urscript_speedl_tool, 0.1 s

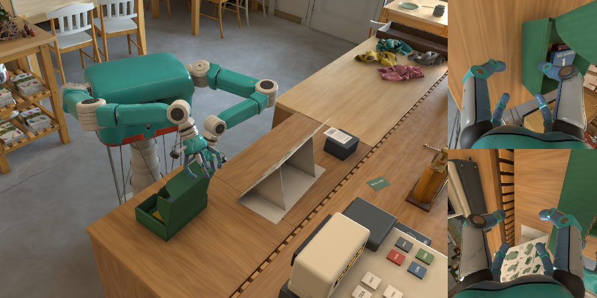R -9 883 976, 43 83 -34, -3 40 92, 74, tips 0 -44 123, 43 0 123, 0 44 123, -44 0 123. L -48 1091 1175, -29 87 -40, 20 -36 -91, 72, tips 0 43 123, 43 0 123, 0 -43 123, -42 0 123. Base. Camera 1973, 3 63 78, 100 -5 0

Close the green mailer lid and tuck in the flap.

speedl(in_tool([0.103, 0.103, -0.064, -0.12, 0.15, -0.04]), a=5) # right
rq_move(105) # right
set_thumb([0.000, 0.000, 0.000]) # right
set_index([0.000, 0.000, 0.000]) # right
set_middle([0.000, 0.000, 0.000]) # right
set_ring([0.000, 0.000, 0.000]) # right
speedl(in_tool([0.000, 0.000, 0.000, 0.00, 0.00, 0.00]), a=5) # left
rq_move(110) # left
set_thumb([0.000, 0.000, 0.000]) # left
set_index([0.000, 0.000, 0.000]) # left
set_middle([0.000, 0.000, 0.000]) # left
set_ring([0.000, 0.000, 0.000]) # left
set_base([0.000, 0.000, 0.00])
